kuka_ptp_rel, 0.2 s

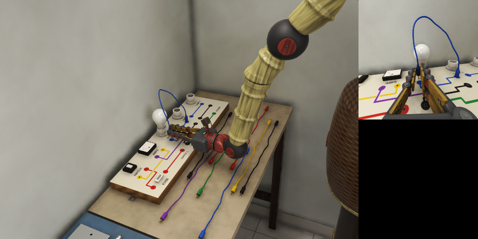R joints -12 49 81 35 -158 70 -5, 754 56 81, 98 -15 -12, -15 -99 -1, 12. Torso joints 403. Base. Camera 145 1004 878, 43 -71 -55, -88 -46 -9

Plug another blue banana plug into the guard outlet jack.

PTP_REL {A1 0.06, A2 1.96, A3 -0.50, A4 -1.15, A5 -0.14, A6 1.12, A7 -0.30}
GRIP(0.0)
